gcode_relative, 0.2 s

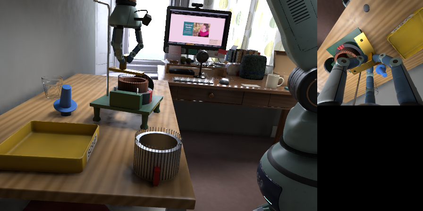R 484 -125 231, 0 -1 -100, 96 29 0, 14, tips 0 -15 145, 14 7 146, -13 7 145. Base. Camera 386 611 320, -2 -95 -30, -100 0 8

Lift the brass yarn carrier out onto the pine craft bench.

G91 G1 X-4.7 Y33.5 Z-10.3 A0.0 B0.0 C0.0 S0.0
